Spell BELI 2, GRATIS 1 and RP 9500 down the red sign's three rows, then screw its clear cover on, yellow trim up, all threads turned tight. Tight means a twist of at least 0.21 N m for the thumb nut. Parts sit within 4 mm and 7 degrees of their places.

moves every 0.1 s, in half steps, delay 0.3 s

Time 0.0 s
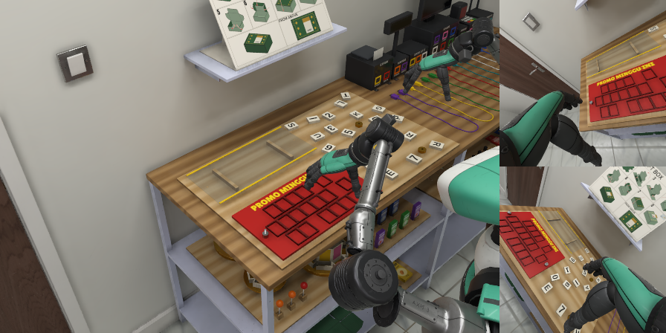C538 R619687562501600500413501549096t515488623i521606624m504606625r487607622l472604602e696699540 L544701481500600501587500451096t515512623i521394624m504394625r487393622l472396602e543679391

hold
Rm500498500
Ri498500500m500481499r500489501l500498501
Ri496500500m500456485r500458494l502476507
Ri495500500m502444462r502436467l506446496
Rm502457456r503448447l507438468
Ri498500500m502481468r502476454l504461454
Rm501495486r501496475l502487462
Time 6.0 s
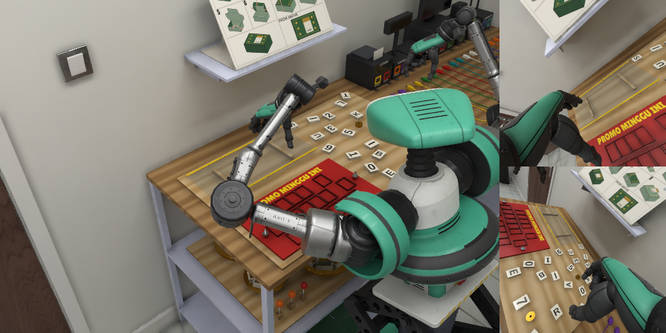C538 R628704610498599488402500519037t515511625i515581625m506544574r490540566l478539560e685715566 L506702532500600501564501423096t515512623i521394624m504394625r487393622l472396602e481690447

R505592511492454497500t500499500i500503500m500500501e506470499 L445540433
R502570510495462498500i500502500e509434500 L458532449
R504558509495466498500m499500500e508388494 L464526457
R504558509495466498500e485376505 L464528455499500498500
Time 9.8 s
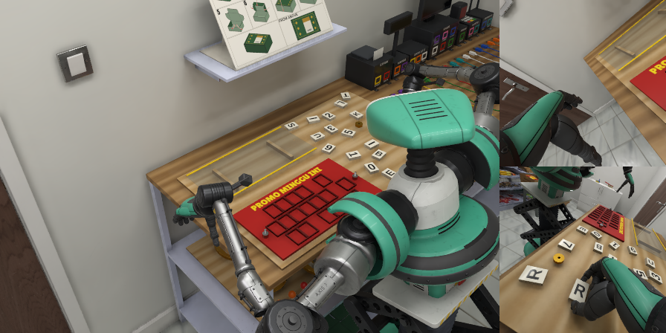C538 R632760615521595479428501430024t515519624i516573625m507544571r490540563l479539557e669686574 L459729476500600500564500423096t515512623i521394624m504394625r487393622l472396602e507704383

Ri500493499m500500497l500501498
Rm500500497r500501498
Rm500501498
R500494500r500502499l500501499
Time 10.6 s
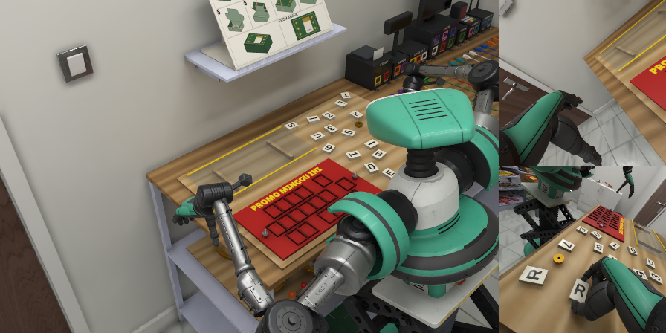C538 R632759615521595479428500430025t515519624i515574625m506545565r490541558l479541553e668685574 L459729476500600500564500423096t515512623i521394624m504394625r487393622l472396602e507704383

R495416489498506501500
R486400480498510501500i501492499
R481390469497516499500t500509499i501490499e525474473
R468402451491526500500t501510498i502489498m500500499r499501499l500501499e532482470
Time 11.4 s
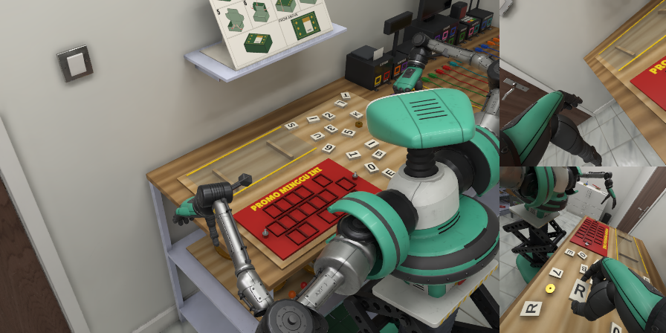C538 R627728608517595474420499441025t515519625i515573626m506545565r490542558l479541552e678680567 L459729476500600500564500423096t515512623i521394624m504394625r487393622l472396602e507704383

R426506417446544497500e526540485
R428506421446540492500t501512498e518490478
R430506427449538491500e515500484
R431508428452536487500e514528491
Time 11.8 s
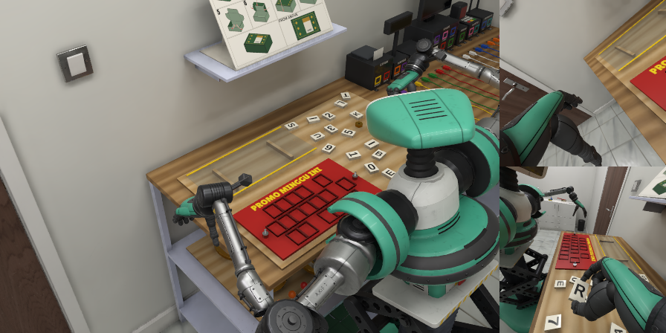C538 R611723587503581441404487477025t515519624i515573626m506545563r490543556l478542551e689694562 L460729476500600500564500423096t515512623i521394624m504394625r487393622l472396602e507704383

R425508425457534485500e512526492
R416508420465532481500
R412506415476530476500
R410502416490528474500
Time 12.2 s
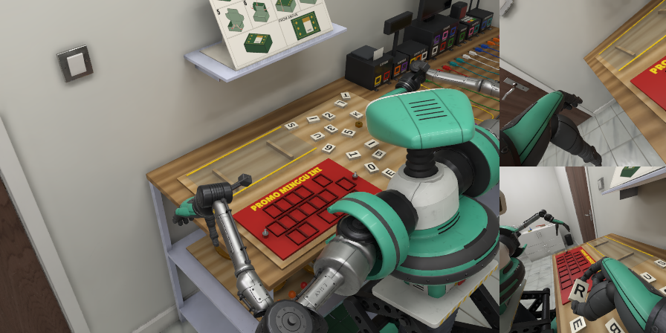C538 R595723569490556417400493507025t515519624i515573626m506545563r490543556l478542551e692697559 L459729475500600500564500423096t515512623i521394624m504394625r487393622l472396602e507704383

R415502423504526476500
R423500430514524478500e452594544
R423498434523524478500e420612560
R417494435532524478500e375592574
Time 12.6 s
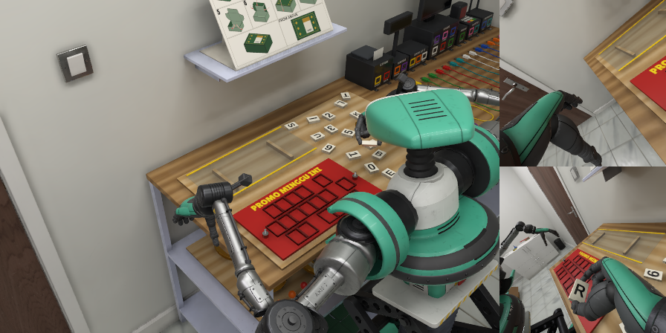C538 R576723551482547414404513527025t515519624i515573626m506545563r490543556l478542551e689704563 L459729475500600500564500423096t515512623i521394624m504394625r487393622l472396602e507704383

R411494431541524479500
R404494426548526480500
R397500422553528482500
R396510423552528484500e272428514
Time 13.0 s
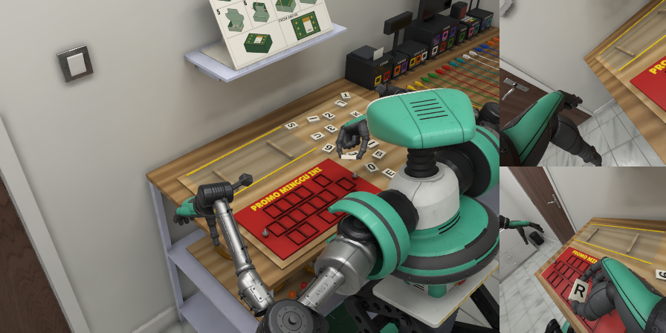C538 R560723537478566428413520545025t515519624i515573626m506545563r490543556l478542551e663723578 L460729476500600500564500423096t515512623i521394624m504394625r487393622l472396602e507704383

R400526428547526487500e297420478
R405544434538522491500e330444453
R412560444528518494500e365474442
R430570458516514497500e407500448
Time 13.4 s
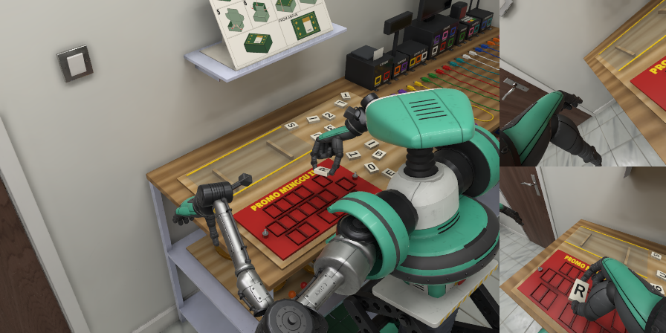C538 R538725523477589461425510566025t515519624i515573626m506545563r490543556l478542551e617711582 L459729476500600500564500423096t515512623i521394624m504394625r487393622l472396602e507704383

R449572471508512498500e443514463
R468566484
R483554492
R493538499t502511499i501490498
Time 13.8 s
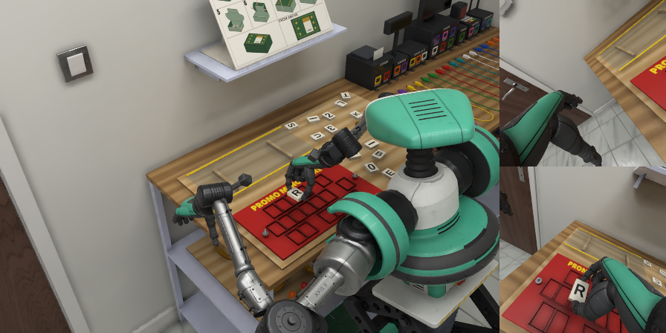C538 R521738512477595480434500575025t515519624i515573626m506545563r490543556l478542551e595709572 L459729475500600500564500423096t515512623i521394624m504394625r487393622l472396602e507704383

R498522501500502500500t501507499i500493498
R500510500t501505499i500495499m500500501r500500501l501500501
R502504499t500506499m500500502r500500502l501499502
Rt500507499i501493499m500500503
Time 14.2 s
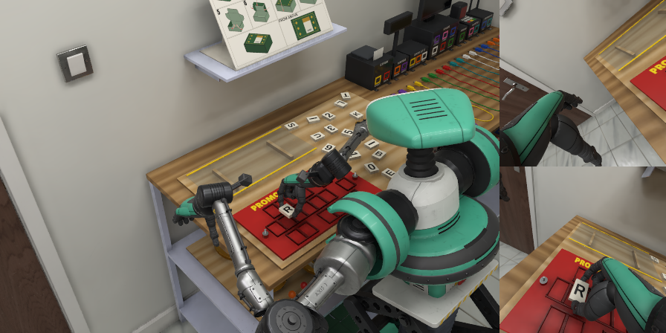C538 R517748511477596481436500577025t515519625i515573626m506545563r490543556l478542551e593713570 L459729476500600500564500423096t515512623i521394624m504394625r487393622l472396602e507704383

Rt500508499m500500502
hold
hold
R500506500500496500500
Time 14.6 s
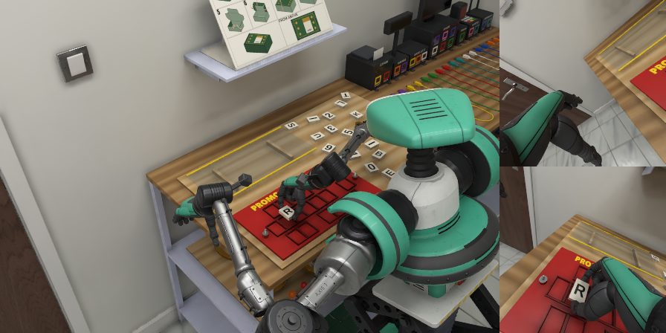C538 R518749511477596482436500577026t515518624i515573625m506545565r490542558l479541553e593713570 L459729475500600500564500423096t515512623i521394624m504394625r487393622l472396602e507704383

R500512500500494500500m500500499
R499520498500494500500
R498524501500494500500
R498524501
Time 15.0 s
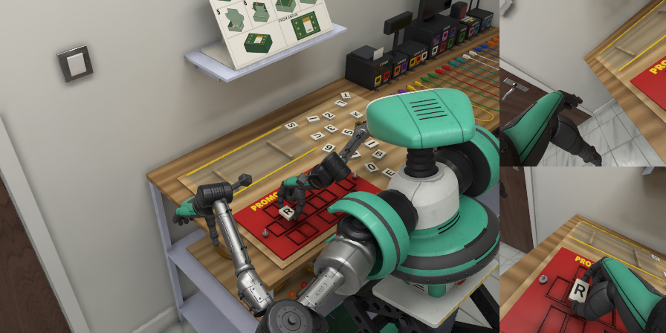C538 R517750511478596481435500576025t515519624i515573625m506545566r490542558l479541553e594714571 L459729475500600500564500423096t515512623i521394624m504394625r487393622l472396602e507704383

R500518500t500506499i500494499
R500512500t500502500i500498500
R500506500t500499500i500501500
Rt500499500i500502500
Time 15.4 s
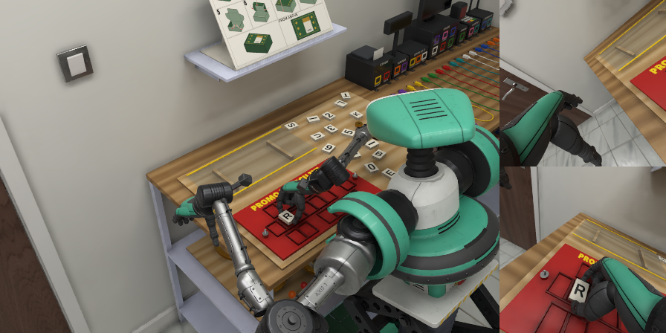C538 R517755510478596480433500574025t515519624i515573625m506545565r490542558l479541553e595716571 L459729476500600500564500423096t515512623i521394624m504394625r487393622l472396602e507704383

Ri501500500
R500498500i500501500
R500494500t500496500i500504500
Rt500495500i500505500
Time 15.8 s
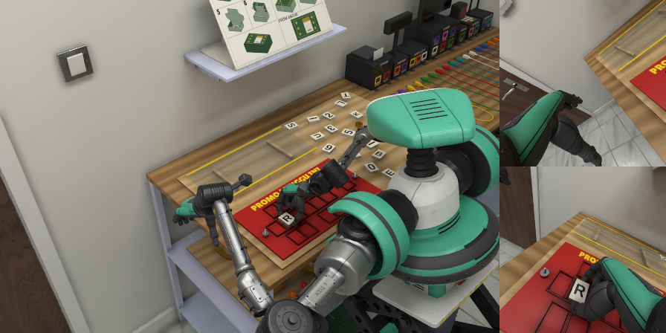C538 R517756510478596480433500574027t515517624i515575625m506545565r490542558l479541553e595717571 L459729475500600500564500423096t515512623i521394624m504394625r487393622l472396602e507704383

Ri500503500
Rt500499500m500499504r500498503l500500502
Rm500499505r500498504l500500503
Rr500498503
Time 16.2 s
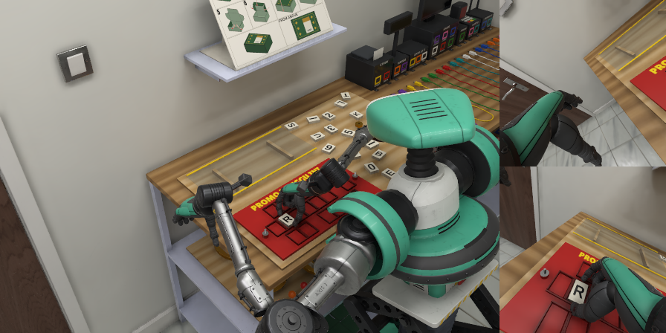C538 R517755510478596480433500574033t515514624i515579625m506545565r490542558l479541553e595717571 L459729476500600500564500423096t515512623i521394624m504394625r487393622l472396602e507704383

Rr500500502
R502498499l500499501
R502492499m500500501e499490503
R501482502m500500502r500500501l501499502
